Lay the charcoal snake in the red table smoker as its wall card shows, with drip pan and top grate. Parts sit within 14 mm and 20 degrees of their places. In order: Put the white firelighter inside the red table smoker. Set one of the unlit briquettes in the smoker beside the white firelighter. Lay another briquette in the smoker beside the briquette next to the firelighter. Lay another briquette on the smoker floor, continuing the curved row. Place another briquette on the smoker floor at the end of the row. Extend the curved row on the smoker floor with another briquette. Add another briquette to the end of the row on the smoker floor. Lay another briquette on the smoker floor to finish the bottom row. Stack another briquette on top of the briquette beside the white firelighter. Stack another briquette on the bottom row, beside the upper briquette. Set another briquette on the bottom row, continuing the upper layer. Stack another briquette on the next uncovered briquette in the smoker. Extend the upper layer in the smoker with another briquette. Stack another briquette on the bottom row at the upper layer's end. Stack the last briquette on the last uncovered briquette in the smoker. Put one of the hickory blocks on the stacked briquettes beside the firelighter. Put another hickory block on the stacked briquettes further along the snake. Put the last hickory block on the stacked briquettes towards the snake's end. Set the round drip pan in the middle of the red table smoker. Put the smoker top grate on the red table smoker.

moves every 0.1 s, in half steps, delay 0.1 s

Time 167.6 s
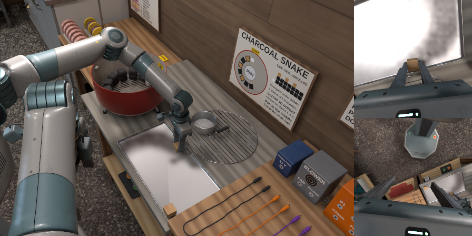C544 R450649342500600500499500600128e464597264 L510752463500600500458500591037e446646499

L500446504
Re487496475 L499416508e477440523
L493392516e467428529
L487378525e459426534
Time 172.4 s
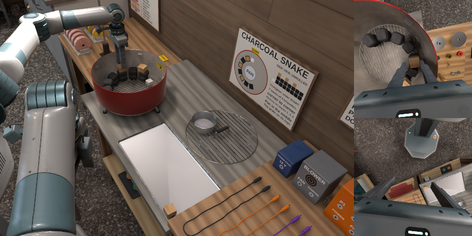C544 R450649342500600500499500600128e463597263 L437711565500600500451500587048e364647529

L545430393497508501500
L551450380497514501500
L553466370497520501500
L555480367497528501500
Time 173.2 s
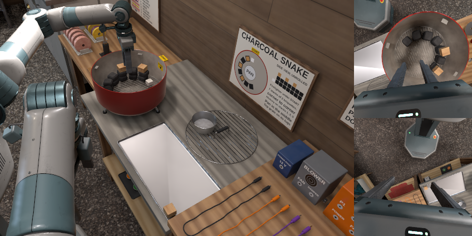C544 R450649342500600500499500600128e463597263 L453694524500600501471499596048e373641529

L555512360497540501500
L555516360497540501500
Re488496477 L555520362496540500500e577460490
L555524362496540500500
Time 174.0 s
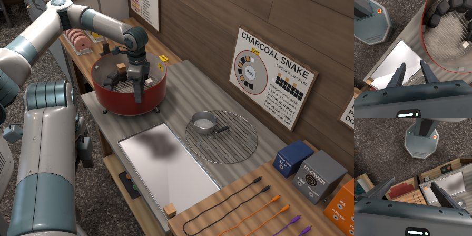C544 R450649342500600500499500600128e464597263 L470699479500600501516499599051e404628524

L551544365498538499500e619462450
L550548367498540499500e623470441
L549554369497540501500e624476433
L549558371497540501500e623486425
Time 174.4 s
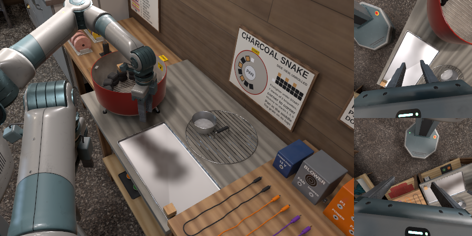C544 R450649342500600500499500600128e464597263 L478705456500600501538499593051e424624515

L548562372496538500500e619494419
L545566373496538498500e615504413
L546570376498538499500e615510404
L545576378498540499500e611518398
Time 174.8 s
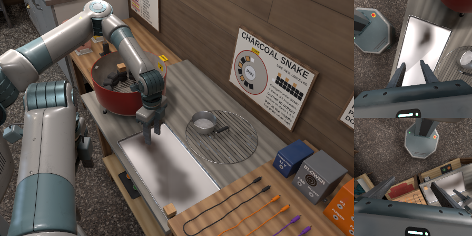C544 R450649342500600500499500600128e463597263 L485715435499600500557500582051e443625501

L545578380498540499500e604522393
L542580381498540499500
L542580381498538499500
L542580381498536499500
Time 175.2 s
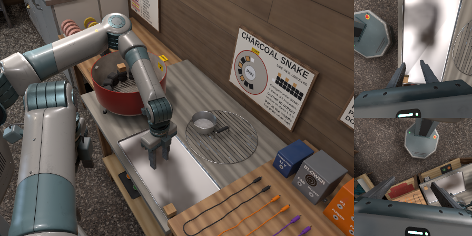C544 R450649342500600500500500600128e463597264 L492727415499600501574500567051e460631484

L542580381498532499500
L542578385499528497500e568542377
L536570398499520497500e555540386
L529558419499514497500e540528404
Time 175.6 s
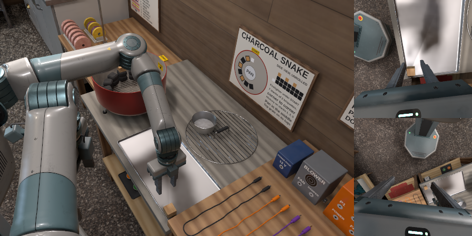C544 R450649342500600500500500600128e464597264 L499740395499600500585501552051e471640466

L520542445
hold
hold
hold
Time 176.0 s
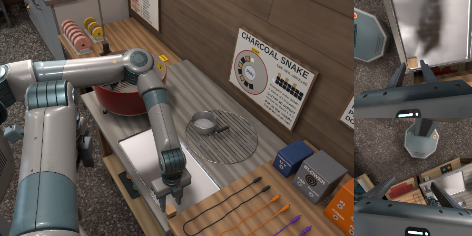C544 R450649342500600500500500600128e464596264 L502746386500600500587500548051e473643459

hold
hold
hold
hold
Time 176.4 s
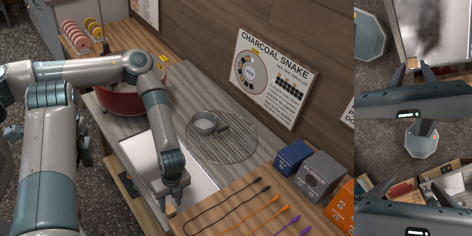C544 R450649342500600500499500600128e464596264 L502746386500600500587500549051e473643459

L504504502
L502504501
hold
hold
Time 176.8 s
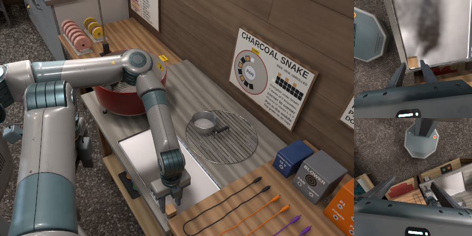C544 R450649342500600500499500600128e464596264 L502746386500600500587500549051e473643459

hold
hold
L502520501
L501536503499498502500
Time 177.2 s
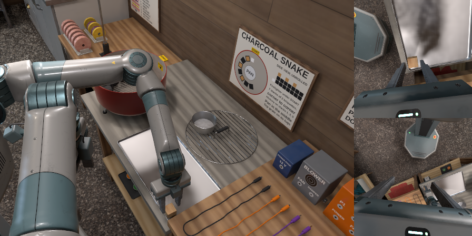C544 R450649342500600500499500600128e464596264 L502746386500600500587500549051e473643459

L501542503
L504534502
L504522502
L502514501
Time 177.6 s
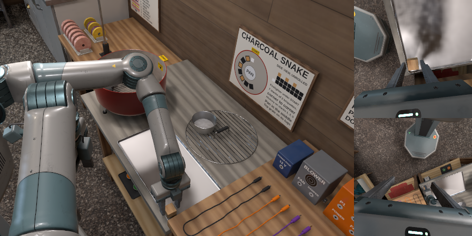C544 R450649342500600500499500600128e464596264 L501751386499600500587501550051e473647458

hold
hold
hold
L504504502500500500477
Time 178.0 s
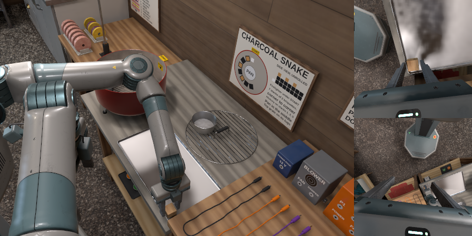C544 R450649342500600500500500600128e464596264 L501752386500600500587501549051e473648458

hold
hold
hold
L501492503
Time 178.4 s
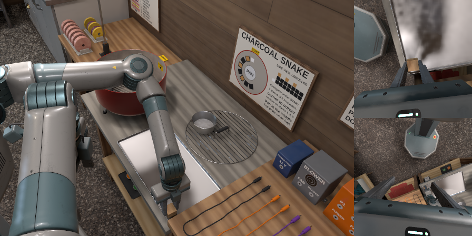C544 R450649342500600500499500600128e464596264 L502752386500600500587500549037e473648458

L499474506
L493448521
L482422540e490430537
L469408565
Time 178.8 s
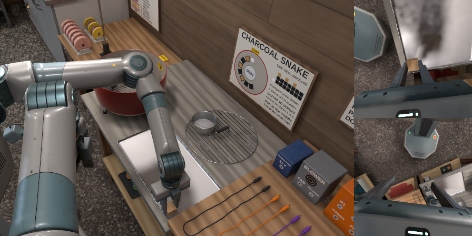C544 R450649342500600500500500600128e464596264 L501747387500600500587500549037e472643462

L458406584500502500500
L449414600499504502500
L445422609501506503500
L443430615501510503500e432444599
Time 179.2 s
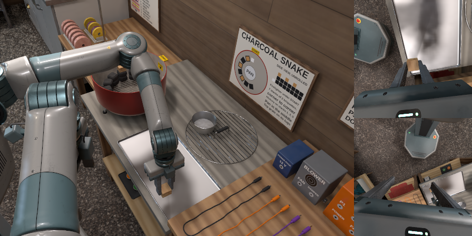C544 R450649342500600500499500600128e464596264 L494731401501600499588499548037e463632479

L441436618501512503500e424446598
L439442622501514503500e412450601
L439448624501516503500
L440452626501516503500
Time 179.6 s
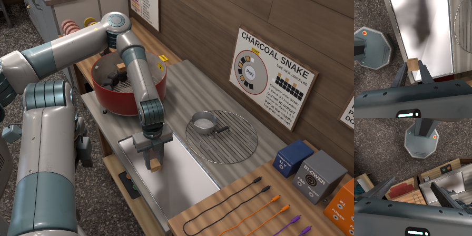C544 R449649342500600500499500600128e464596264 L483719420501600500591499542037e447625497

L440452626499516502500
L440456626499516502500
L440458626501516503500e371490583
L438460626501516503500e366496574
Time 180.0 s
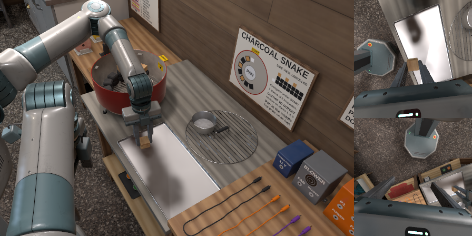C544 R450649342500600500499500600128e464596264 L473711441501600499594500534037e426625514

L437460627501516503500
L435462627502516501500
L435462627502516501500
L437464627502516501500
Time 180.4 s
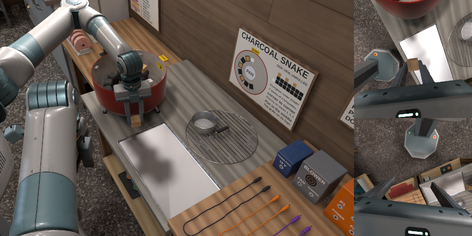C544 R450649342500600500499500600128e464596263 L463704462501600499597500525037e402628525

L438466630501516503500
L437468632501516503500
L437470632501518503500
L437474632502516501500
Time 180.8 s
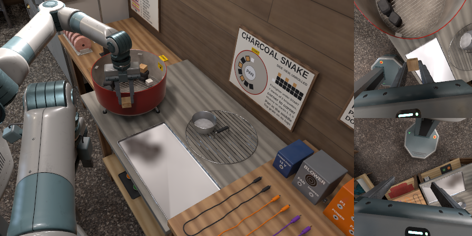C544 R450649342500600500499500600128e464597263 L453698480500600499599500517037e385635529

L436476634502516501500e385562497
L436482634502516501500e397564491
L436486634501516503500e405556488
L436494634501516503500e410534486
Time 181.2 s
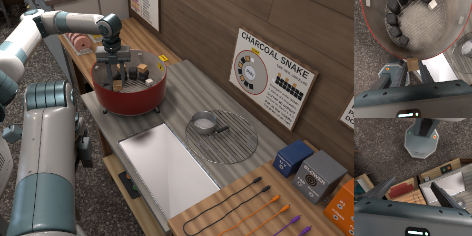C544 R450649342500600500499500600128e464597263 L441693503501600499600499506037e362647528

L435504635501514503500e408508485
L439522633502512501500e411488484
L441544627502510501500e411484483
L448568617
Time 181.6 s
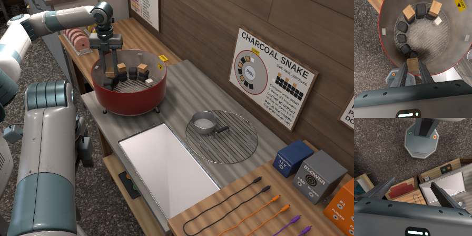C544 R450649342500600500499500600128e464597263 L430694525500600498600500499037e349646527

L456590603
L466600581
L477602557e456510487
L488590536e464512488
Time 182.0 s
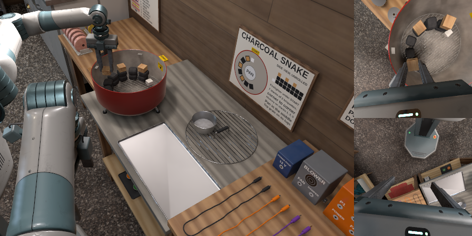C544 R450649342500600500499500600128e464597263 L423707540500600499600500497037e343646525

L496572520e474514490
L500550509
hold
hold
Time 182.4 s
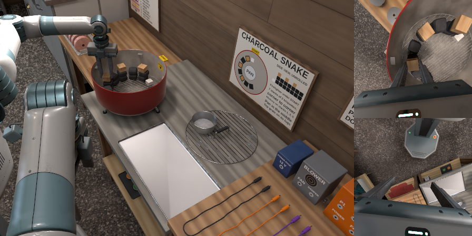C544 R450649342500600500499500600128e464597263 L422718543500600499600500496037e343647525

hold
hold
hold
L503506503
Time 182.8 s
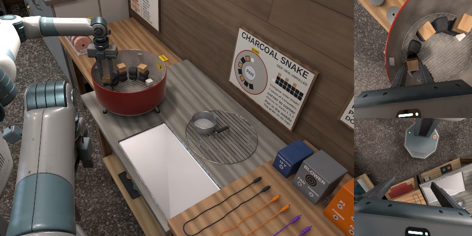C544 R450649342500600500499500600128e464597263 L421719543500600500600500497037e343647525

L502506505
L504508506
L504506506500502500500
hold
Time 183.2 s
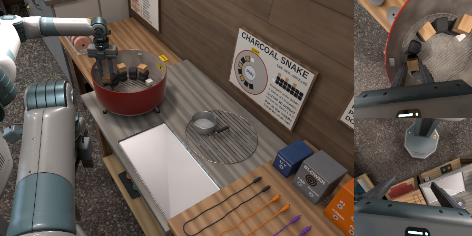C544 R450649342500600500499500600128e464597263 L422719544500600500600500497037e343647525

hold
L504504502500500500500
hold
L502506501500500500511
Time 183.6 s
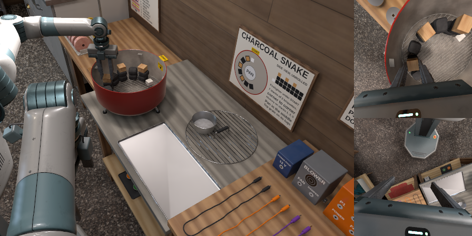C544 R450649342500600500499500600128e464597263 L422719544500600500600500496037e343647525

L501506503
hold
hold
L503502503
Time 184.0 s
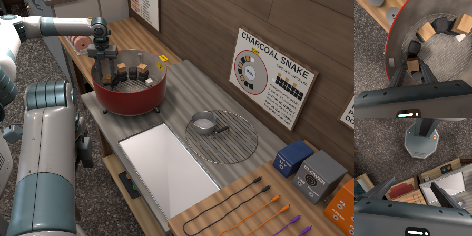C544 R450649342500600500499500600128e464597263 L422719544500600500600500496048e343647525

L505488502
L508470501
L521444496
L537424490e507494503
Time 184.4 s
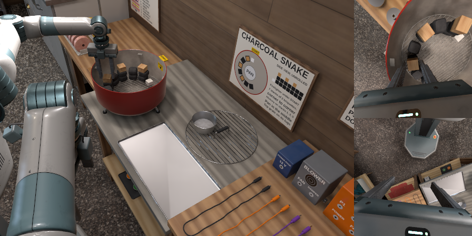C544 R450649342500600500499500600128e464597263 L422716544500600500600500496048e343646525

L563416482e531490509
L580418477e555490514
L589424472
L584434474
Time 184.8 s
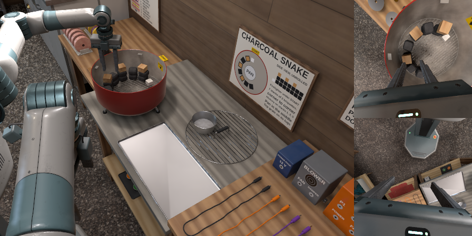C544 R450649342500600500499500600128e464597263 L432702541500600500600500496048e354644528

L566450479
L547466484
L526482492
hold
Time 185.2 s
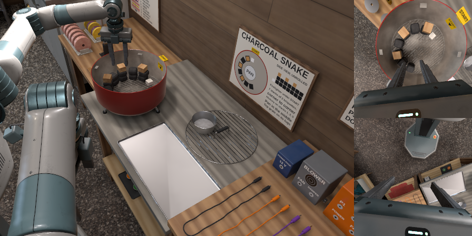C544 R450649342500600500499500600128e464597263 L442693537500600500600500496048e361641529

hold
L505504502
hold
hold
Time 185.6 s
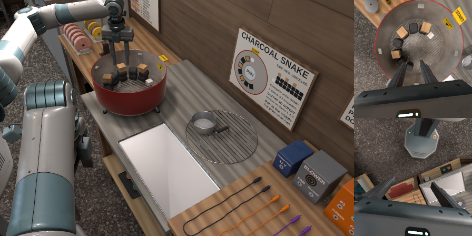C544 R450649342500600500499500600128e464597263 L443692536500600500600500496048e363641529

hold
hold
hold
L502502501
hold
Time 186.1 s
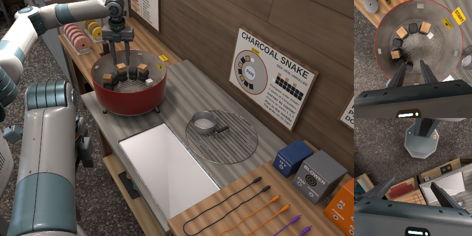C544 R450649342500600500499500600128e464597263 L443692536500600500600500496048e363641529

hold
hold
B501500500
B509503496
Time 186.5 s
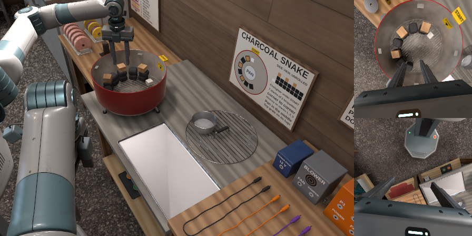C544 R450649342500600500499500600128e464597263 L443692536500600500600500496048e363641529

B522508489
L509508504 B536513482
B545518480
B549521479
